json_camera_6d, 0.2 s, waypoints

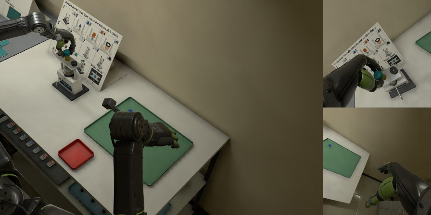R -29 119 961, -11 67 73, 76 -42 50, 96, tips 15 -12 123, 21 106 124, 4 106 125, -13 107 122, -28 104 102. L -423 -245 1510, -11 67 74, -65 51 -56, 24, tips 15 -25 125, 24 -63 126, 7 -64 125, -10 -40 66, -22 -39 60. Base. Camera 2017, 11 -67 -74
{"right": {"position": [-0.029, 0.119, 0.961], "rotation": [-0.646, -0.612, 0.457, 0.755, -0.422, 0.501], "gripper": 0.096, "thumb": [0.015, -0.012, 0.123], "index": [0.021, 0.106, 0.124], "middle": [0.004, 0.106, 0.125], "ring": [-0.013, 0.107, 0.122], "little": [-0.028, 0.104, 0.102]}, "left": {"position": [-0.423, -0.245, 1.510], "rotation": [0.753, 0.539, -0.378, -0.649, 0.514, -0.560], "gripper": 0.024, "thumb": [0.015, -0.025, 0.125], "index": [0.024, -0.063, 0.126], "middle": [0.007, -0.064, 0.125], "ring": [-0.010, -0.040, 0.066], "little": [-0.022, -0.039, 0.060]}, "base": [0.000, 0.000, 0.000]}

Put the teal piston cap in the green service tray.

{"right": {"position": [-0.028, 0.119, 0.961], "rotation": [-0.646, -0.612, 0.457, 0.755, -0.423, 0.500], "gripper": 0.096, "thumb": [0.015, -0.012, 0.123], "index": [0.021, 0.106, 0.124], "middle": [0.004, 0.106, 0.125], "ring": [-0.013, 0.107, 0.122], "little": [-0.028, 0.104, 0.102]}, "left": {"position": [-0.423, -0.245, 1.510], "rotation": [0.762, 0.530, -0.372, -0.638, 0.515, -0.572], "gripper": 0.006, "thumb": [0.016, -0.040, 0.121], "index": [0.023, -0.058, 0.124], "middle": [0.006, -0.056, 0.122], "ring": [-0.010, -0.040, 0.063], "little": [-0.021, -0.039, 0.057]}, "base": [0.000, 0.000, 0.000]}
